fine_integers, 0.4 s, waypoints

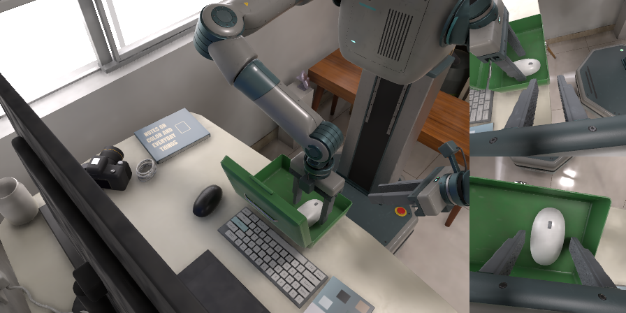R 485 109 32, 0 0 -100, 0 100 0, 78. L 394 235 134, 7 -70 -71, -99 0 -10, 35. Camera 983 407 875, -43 -51 -75, -73 68 -5
48526,10929,3247,-30,-31396,33,7825,39402,23459,13410,17551,-18273,8317,3480

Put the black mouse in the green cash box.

48591,9496,10384,-3608,-31269,824,7825,39357,23457,13434,17542,-18287,8326,3480
